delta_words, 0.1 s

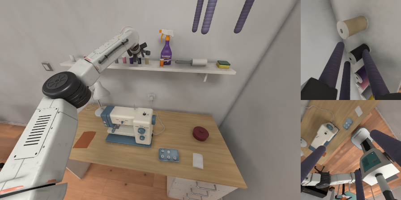R 169 2 339, 0 100 0, 99 0 -14, 116. L -84 191 816, 11 62 78, -9 79 -61, 48. Camera 794, 0 59 81, 100 0 0

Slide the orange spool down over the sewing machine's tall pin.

R away 1 tipaway 0 L left 1 up 18 near 9
